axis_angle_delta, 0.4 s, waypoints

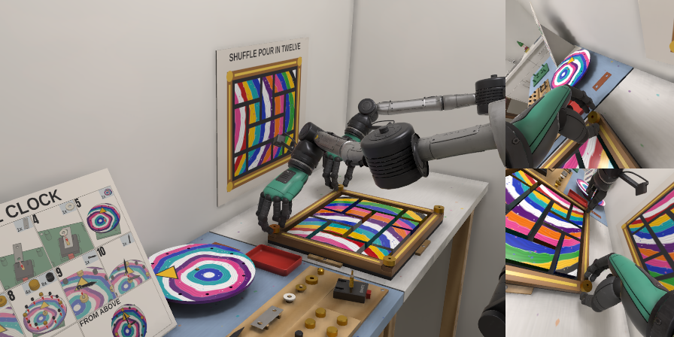R 591 -218 47, 1 3 -100, 34 94 3, 30, tips 15 24 124, 24 69 126, 7 69 125, -10 41 66, -21 39 60. L 599 122 46, 1 2 -100, -26 -96 -2, 29, tips 15 -25 124, 24 -69 126, 6 -69 125, -10 -41 66, -21 -40 59. Base. Camera 7 1138 574, 51 -80 -32, -84 -55 1

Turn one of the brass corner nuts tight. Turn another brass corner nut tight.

right position: -0.1 -0.1 0.0; rotation: -0.26 -0.18 0.95 1.5; gripper: 0.6; thumb: 0.0 0.7 0.1; index: 0.0 -0.9 0.0; middle: 0.0 -0.7 0.0; ring: 0.0 0.0 0.0; little: 0.0 0.0 0.0
left position: 0.1 -0.1 -0.2; rotation: 0.59 0.50 0.64 0.7; gripper: 0.6; thumb: 0.0 -0.7 0.1; index: 0.0 1.0 0.0; middle: 0.0 0.7 0.0; ring: 0.0 0.0 0.0; little: 0.0 0.1 0.1
base: 0.0 0.0 0.0
